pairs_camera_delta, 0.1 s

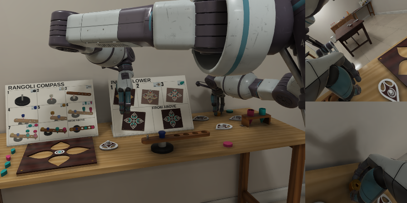R 389 62 1704, 2 97 24, 55 -22 81, 28, tips 21 35 152, 33 82 154, 8 83 154. L -125 33 1256, 2 97 25, -21 -24 95, 8, tips 21 -44 153, 34 -72 155, 9 -72 154. Base. Camera 514, -2 -97 -25

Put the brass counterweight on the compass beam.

R: position x=-1 y=-15 z=-9 rotation rx=+0.0 ry=-1.0 rz=-0.2 grip=-15 thumb thumb_x=+3 thumb_y=+26 thumb_z=-8 index index_x=-2 index_y=-14 index_z=-4 middle middle_x=+0 middle_y=-14 middle_z=-5 | L: position x=+0 y=+0 z=+0 grip=+1 thumb thumb_x=+0 thumb_y=+0 thumb_z=+0 index index_x=+0 index_y=+0 index_z=+1 middle middle_x=+0 middle_y=+0 middle_z=+0 | base forward=+0 left=+0 turn_left=+0.0
